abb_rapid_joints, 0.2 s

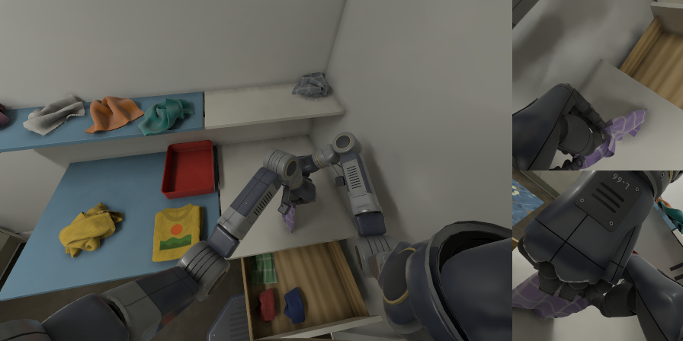R joints 45 33 -39 77 65 -95 -82, 487 -216 948, 8 13 -99, 14 98 14, 0, tips 19 44 123, 20 59 124, 8 52 126, -13 50 121, -27 52 109. L joints -43 41 -6 64 21 -83 -59, 410 -209 949, 22 13 -97, 26 95 19, 0, tips 13 -33 124, 17 -47 124, 4 -46 126, -12 -47 122, -27 -49 109. Torso joints 694. Base. Head -10 52. Camera 113 -20 1549, 60 -10 -79, -17 -98 0
T_ROB_R: MoveAbsJ [45.3,32.9,-38.7,77.2,65.4,-95.2,-81.8], vmax, fine, tool0;
T_ROB_R: g_MoveTo 0.0;
T_ROB_R: Set_thumb [18.8,44.2,123.4];
T_ROB_R: Set_index [20.2,58.6,124.5];
T_ROB_R: Set_middle [8.0,52.5,126.3];
T_ROB_R: Set_ring [-12.5,49.8,121.2];
T_ROB_R: Set_little [-27.5,51.7,109.3];
T_ROB_L: MoveAbsJ [-42.9,41.4,-6.2,64.1,21.3,-83.2,-59.5], vmax, fine, tool0;
T_ROB_L: g_MoveTo 0.0;
T_ROB_L: Set_thumb [13.3,-32.7,123.8];
T_ROB_L: Set_index [17.4,-47.2,124.2];
T_ROB_L: Set_middle [3.7,-46.3,125.6];
T_ROB_L: Set_ring [-12.4,-46.6,121.9];
T_ROB_L: Set_little [-27.1,-49.3,109.5];
Set_torso [694.4];
Set_base [0.0,0.0,0.0];
Set_head [-10.0,51.9];

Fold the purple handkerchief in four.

T_ROB_R: MoveAbsJ [45.4,32.8,-38.7,77.4,65.4,-95.3,-81.7], vmax, fine, tool0;
T_ROB_R: Set_thumb [21.1,80.1,101.0];
T_ROB_R: Set_index [19.7,39.8,116.4];
T_ROB_R: Set_middle [5.2,39.2,119.4];
T_ROB_R: Set_ring [-12.5,49.7,121.2];
T_ROB_R: Set_little [-27.3,52.1,109.3];
T_ROB_L: Set_thumb [17.2,-51.6,117.4];
T_ROB_L: Set_index [19.5,-36.0,119.4];
T_ROB_L: Set_middle [4.4,-40.6,122.7];
T_ROB_L: Set_ring [-12.4,-47.1,121.6];
T_ROB_L: Set_little [-27.1,-49.2,109.5];
Set_base [-0.1,0.0,0.0];
